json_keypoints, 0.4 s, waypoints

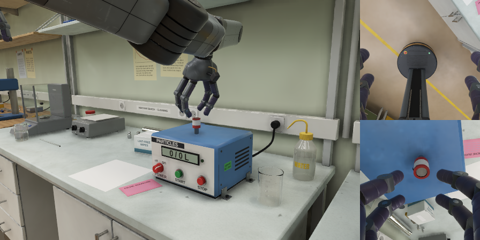R 756 -598 1133, 25 12 -96, -42 91 0, 49, tips 22 -34 176, 22 35 176, -22 35 176, -22 -35 176. L 534 -29 1359, 0 0 -100, 0 -100 0, 151, tips 22 88 176, 22 -88 176, -22 -88 176, -22 88 176. Camera -144 -481 1270, 98 -7 -19, -8 -100 -2
{"right": {"points": [726.7, -612.9, 1248.5, 771.0, -630.0, 1133.0, 741.6, -567.0, 1133.3], "thumb": [22.1, -33.6, 176.5], "index": [22.1, 35.1, 176.1], "middle": [-22.1, 35.1, 176.1], "ring": [-22.1, -35.2, 176.1]}, "left": {"points": [534.4, -29.0, 1479.3, 534.3, -114.6, 1359.2, 534.3, 56.7, 1359.3], "thumb": [22.1, 87.6, 175.9], "index": [22.1, -87.6, 175.9], "middle": [-22.1, -87.6, 175.9], "ring": [-22.1, 87.7, 175.9]}}

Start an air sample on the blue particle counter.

{"right": {"points": [728.7, -607.2, 1224.5, 769.3, -616.2, 1109.1, 747.7, -569.7, 1109.2], "thumb": [22.1, -21.6, 173.4], "index": [22.1, 21.6, 173.0], "middle": [-22.1, 21.6, 173.0], "ring": [-22.1, -21.6, 173.0]}, "left": {"points": [534.1, -28.6, 1479.4, 534.0, -114.3, 1359.5, 534.0, 57.0, 1359.4]}}
